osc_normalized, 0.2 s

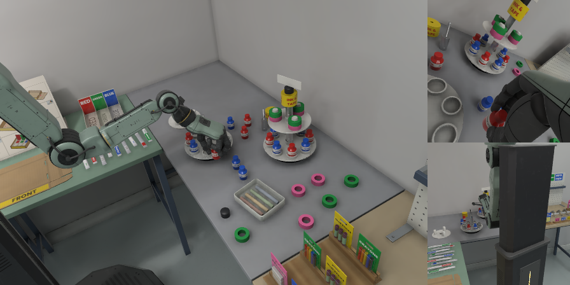R 608 -218 104, 0 0 -100, 64 -77 0, 23, tips 20 34 148, 31 77 150, 8 75 150, -13 50 69. Base. Camera 42 -989 893, 46 63 -62, 73 -67 -14

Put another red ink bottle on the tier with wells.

[0.029, 0.120, 0.021, -0.004, -0.002, 0.212, 0.85, 0.000, 0.000, 0.000, 0.000, 0.000, 0.000, 0.000, 0.000, 0.000, 0.000, 0.000, 0.000, 0.000, 0.000, 0.000]
